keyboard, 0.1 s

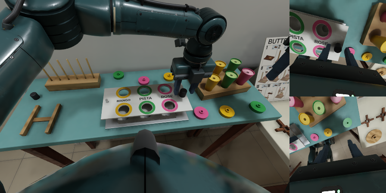R 373 221 259, 0 100 0, 100 0 -5, 62. L 136 326 301, 0 100 0, 99 0 12, 46. Base. Head 0 50. Camera 418, 0 77 64, 100 0 0

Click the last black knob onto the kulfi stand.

L> a9 r14 w1
